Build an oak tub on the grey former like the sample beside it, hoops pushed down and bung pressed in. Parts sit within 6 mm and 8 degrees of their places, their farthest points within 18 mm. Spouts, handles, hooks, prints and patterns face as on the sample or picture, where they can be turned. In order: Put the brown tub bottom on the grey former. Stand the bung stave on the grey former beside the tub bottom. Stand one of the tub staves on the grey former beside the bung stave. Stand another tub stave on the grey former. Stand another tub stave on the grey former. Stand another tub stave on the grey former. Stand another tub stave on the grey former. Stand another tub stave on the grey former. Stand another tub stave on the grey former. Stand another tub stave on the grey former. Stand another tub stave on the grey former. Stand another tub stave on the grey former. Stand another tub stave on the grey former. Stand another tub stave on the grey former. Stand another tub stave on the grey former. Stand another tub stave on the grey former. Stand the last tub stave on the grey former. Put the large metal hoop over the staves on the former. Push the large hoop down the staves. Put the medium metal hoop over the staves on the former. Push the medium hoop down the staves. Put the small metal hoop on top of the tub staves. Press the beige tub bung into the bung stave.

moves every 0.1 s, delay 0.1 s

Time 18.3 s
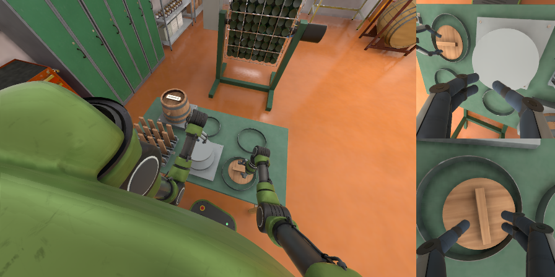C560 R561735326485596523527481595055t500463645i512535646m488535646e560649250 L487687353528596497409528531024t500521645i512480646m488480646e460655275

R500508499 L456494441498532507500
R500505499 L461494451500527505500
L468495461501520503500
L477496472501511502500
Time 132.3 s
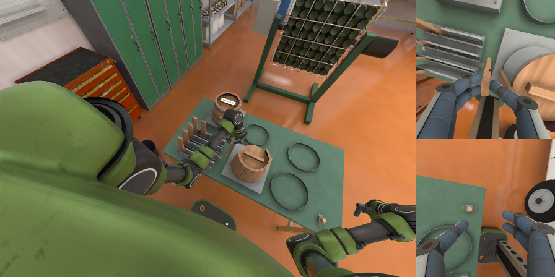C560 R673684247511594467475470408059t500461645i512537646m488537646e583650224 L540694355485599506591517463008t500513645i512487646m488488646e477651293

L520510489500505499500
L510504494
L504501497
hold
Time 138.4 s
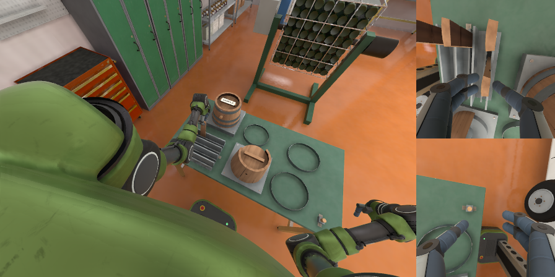C560 R673684247511594467475470408059t500461645i512537646m488537646e583650224 L491704406491598482545520587023t500521645i512480646m488481646e468642316

L500500499500501500500i500504500
Lt500496500i500504500m500505500
Li500504500m500505500
L499498499t500496500i500504500
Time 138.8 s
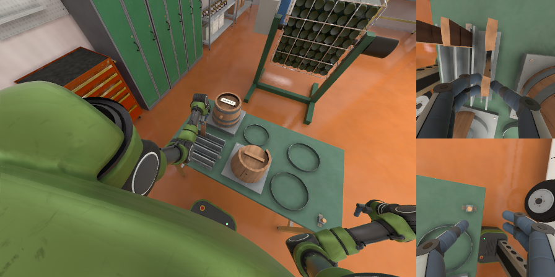C560 R673684247511594467475470408059t500461645i512537646m488537646e583650224 L491704406491598482546521586014t500516645i512485646m488486646e469642316

Lt500499500i500501500m500501500
L500496499t500495498i500504498m500504498
L502491499t500490495i500507496m500508496
L505483499t500488495i500508497m500509496
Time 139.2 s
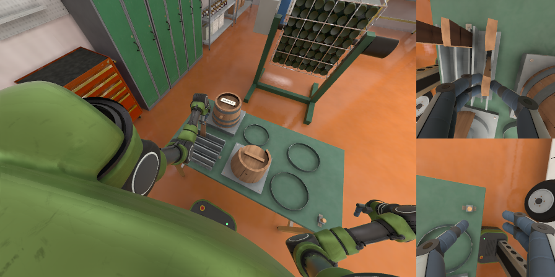C560 R673684247511594467475470408059t500461645i512537646m488537646e583650224 L491704406491598482546521586011t500515645i512487647m488488647e469642316

L512471497i500508497m500510496
L521460494500501501500
L536457485500508501500i500509497
L548460477500518500500
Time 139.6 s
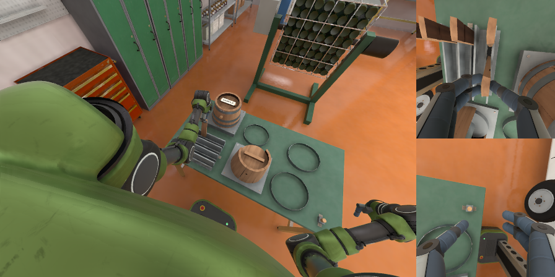C560 R674684246511594467475470408059t500461645i512537646m488537646e583650224 L496694405490598482547521586008t500513644i512487646m488488646e471642316

L552471470500529500500
L550481468500537500500
L545490468499542500500
L542495469499544500500
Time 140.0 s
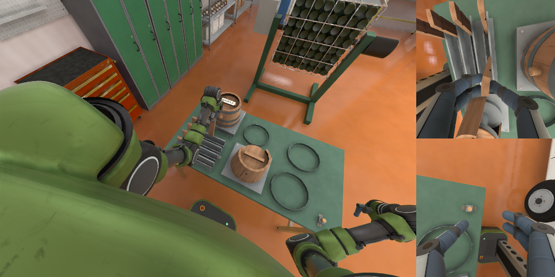C560 R673684247511594467475470408059t500461645i512537646m488537646e583650224 L511686397485598486568521571008t500513644i512488646m488488646e475643313

L539498469500544499500
L538499469500544499500
L536500469500544499500
L535500469500544499500
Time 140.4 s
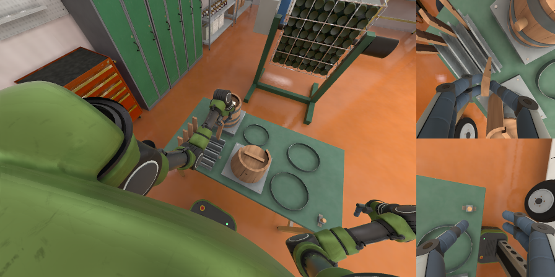C560 R673684247511594467475470408059t500461645i512537646m488537646e583650224 L526685386480598496595521523008t500513644i512488646m488488646e480644309

L534502469499544498500
L532505470499544498500
L530512471499544499500
L529518471499544499500
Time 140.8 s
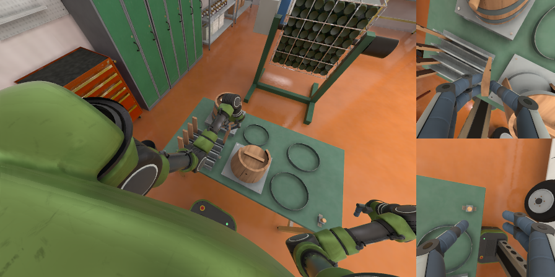C560 R673684247511594467475470408059t500461645i512537646m488537646e583650224 L536686378481598505596520480008t500513644i512488646m488488646e483644308

L530525468499543499500
L531528467499540499500
L529527467500531500500
L526521471500520500500
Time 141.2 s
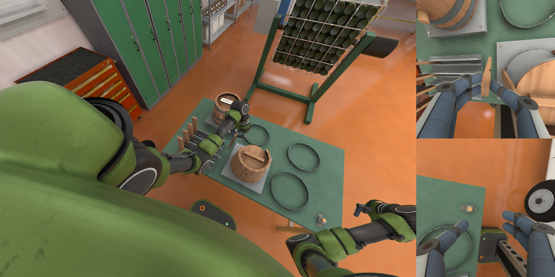C560 R673684247511594467475470408059t500461645i512537646m488537646e583650224 L547693368485598512575519437008t500513644i512488646m488488646e487644305

L520514477500510500500
L514508484
L507504491
hold
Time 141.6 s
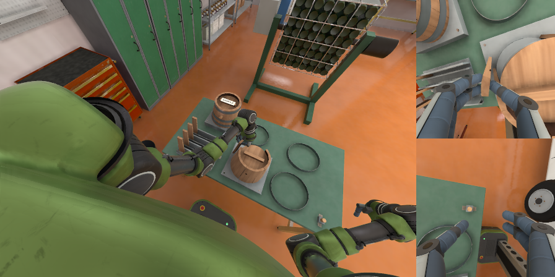C560 R673684247511594467475470408059t500461645i512537646m488537646e583650224 L555699359487598515563520424008t500513644i512488646m488488646e490643303

hold
L499499499
hold
hold
L500500496500501500500
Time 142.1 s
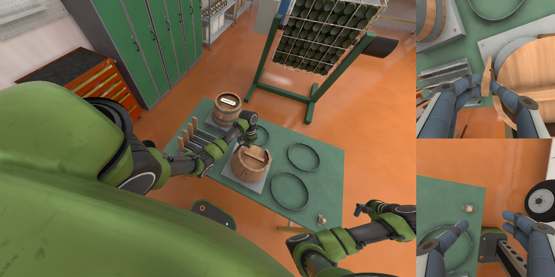C560 R673684247511594467475470408059t500461645i512537646m488537646e583650224 L556700359488598515563519424008t500513644i512488646m488488646e490643302

L502502493500502500500
L503503491
L504503491
L502503493500501500500
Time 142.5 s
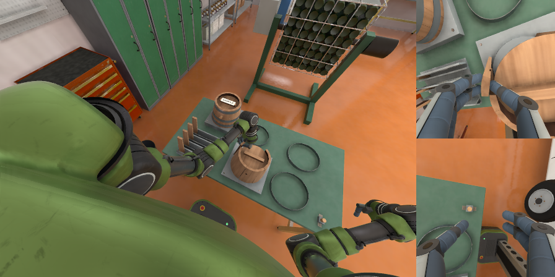C560 R673684247511594467475470408059t500461645i512537646m488537646e583650224 L556700357488598515562519424008t500513644i512488646m488488646e490644302

L500504495
L499504497
L499504497501500501500
L500503498
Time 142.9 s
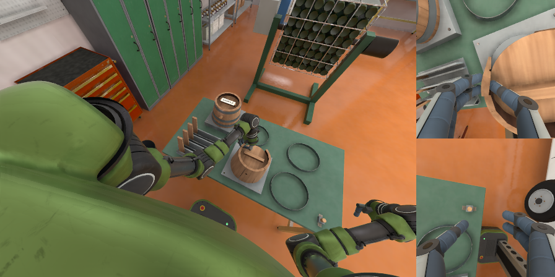C560 R673684247511594467475470408059t500461645i512537646m488537646e583650224 L557702355488598515561519423008t500513644i512488646m488488646e490644301

hold
hold
hold
hold
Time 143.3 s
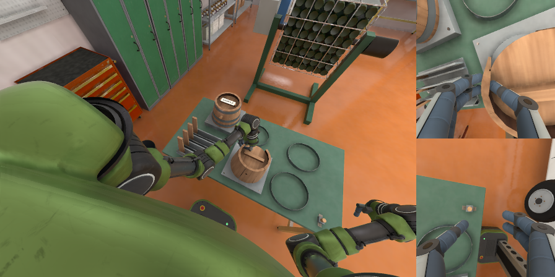C560 R673684247511594467475470408059t500461645i512537646m488537646e583650224 L558703355487598516561521423008t500513644i512488646m488488646e491644301

hold
hold
L497499500
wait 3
Lt500492497i500506498m500507497
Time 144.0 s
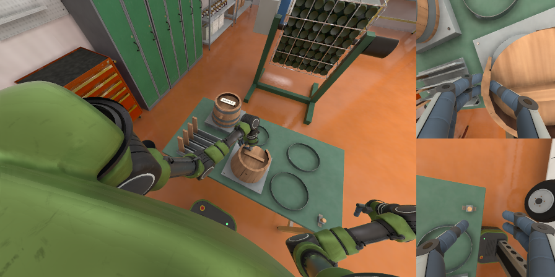C560 R673684247511594467475470408059t500461645i512537646m488537646e583650224 L557703355487598516561521423009t500514644i512487646m488488646e490644301

L499498499t500497499i500502499m500502499
Lt500501500i500499500m500499500
L499496499t500502500i500498500m500498500
L499490499t500503500i500497500m500497500
L497482499500499499500t500504500i500496500m500496500
L485472501500493499500
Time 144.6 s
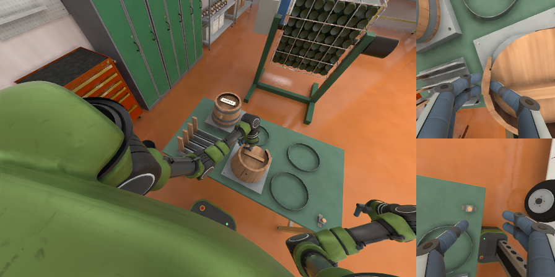C560 R673684247511594467475470408059t500461645i512537646m488537646e583650224 L557701355487598516561521423014t500516645i512485646m488485646e490644301

L469467504500485500500
L448471508500474500500i500498500m500497500
L431481512500466500500t500501500
L420491513500460500500
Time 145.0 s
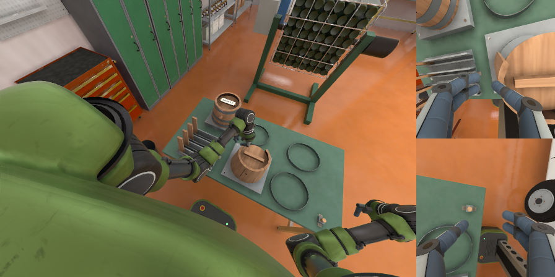C560 R673685247511594467475470408059t500461645i512537646m488537646e583650224 L547691357485598513574520436020t500519645i512482646m488482646e485647299

L416497514500457501500t500501501i500499500
L415500513500455501500t500501501
L414501513500455501500
L414502513500454501500
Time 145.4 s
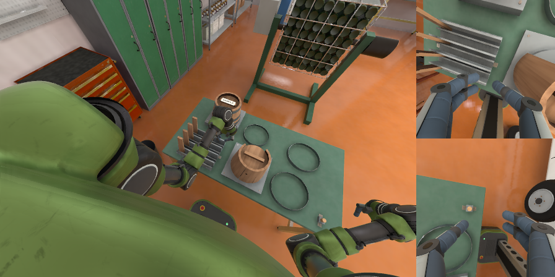C560 R674684247511594467475470408059t500461645i512537646m488537646e583650224 L520690361480598504596520479023t500520646i512481646m488481647e472652292

L414502513500454501500
L414502513500454502500
L413502512500454502500
L413502512500453502500
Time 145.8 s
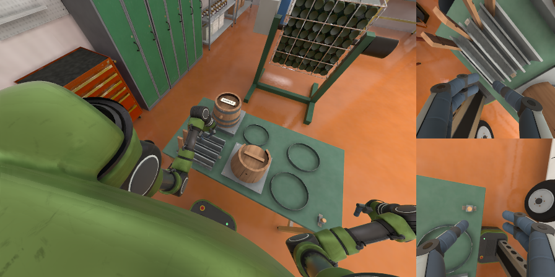C560 R674684247511594467475470408059t500461645i512537646m488537646e583650224 L492691366480598493593521530023t500521646i512481646m488481647e463654285

L414504512500453501500
L416510512500454501500
L422517512500458501500
L440526510500468501500
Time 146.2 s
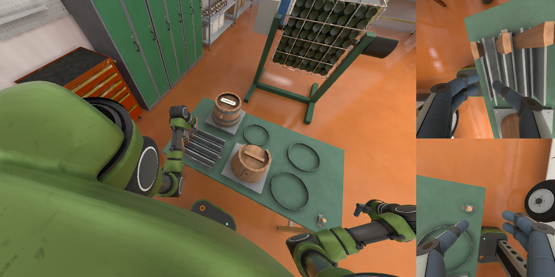C560 R674684247511594467475470408059t500461645i512537646m488537646e583650224 L464693369487598483565521573023t500521646i512481646m488481647e458655282

L462531507501480501500
L481529503501490502500
L492523499
L497513498
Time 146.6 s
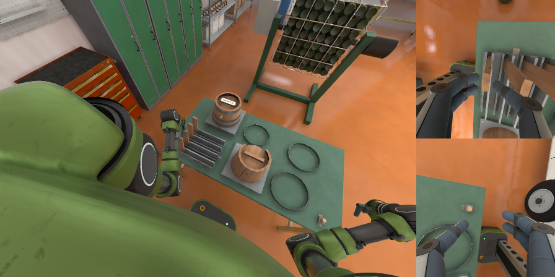C560 R674684247511594467475470408059t500461645i512537646m488537646e584650224 L452702371491598480546522586023t500521646i512481646m488481647e457655282

hold
hold
hold
hold
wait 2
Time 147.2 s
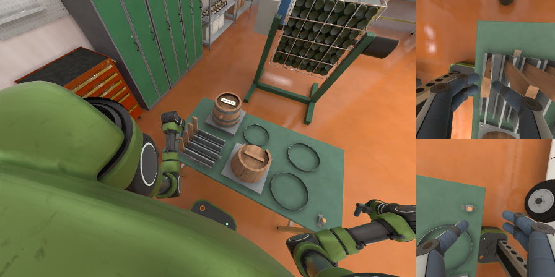C560 R674684247511594467475470408059t500461645i512537646m488537646e583650224 L451705371490598481545522586023t500521646i512481646m488481647e457655281

L500500500
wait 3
Lt500495500i500504500m500504500
L500500499t500494500m500505500
L500500499499500500500t500494500i500505500m500505500
Lt500494500i500505500m500505500
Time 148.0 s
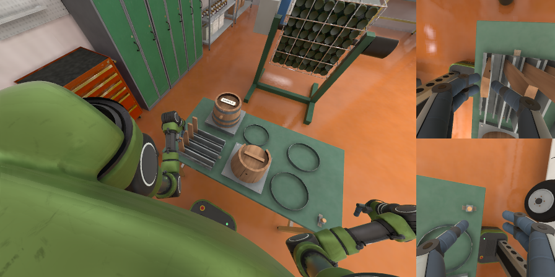C560 R674684247511594467475470408059t500461645i512537646m488537646e583650224 L451705371490598481545522586017t500517646i512483646m488483647e457655281

Li500505500m500505500
L500499499t500499500i500502500m500501500
L500498499t500494497i500503498m500504498
L500497499t500489495i500507497m500507497
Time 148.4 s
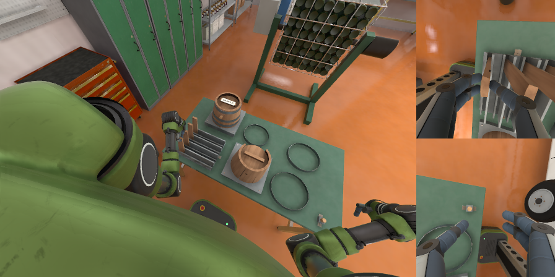C560 R674684247511594467475470408059t500461645i512537646m488537646e583650224 L452705371490597480545523586010t500514646i512486647m488486647e457655282

L502490499t500486493i500509496m500510496
L505481499
L514468497t500488495i500510496m500510496
L525458494500502500500
